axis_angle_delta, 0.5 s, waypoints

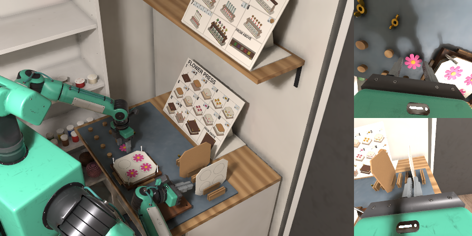R 596 -159 108, 92 -28 -26, -29 -96 0, 6. L 646 247 32, 0 -1 -100, -14 -99 1, 55. Base. Camera -283 -822 1366, 59 49 -64, 64 -77 0

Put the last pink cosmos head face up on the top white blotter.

right position: 0.1 0.0 -0.1; gripper: 1.9
left position: 0.0 -0.1 0.2; gripper: 4.2
base: 0.0 0.0 0.0
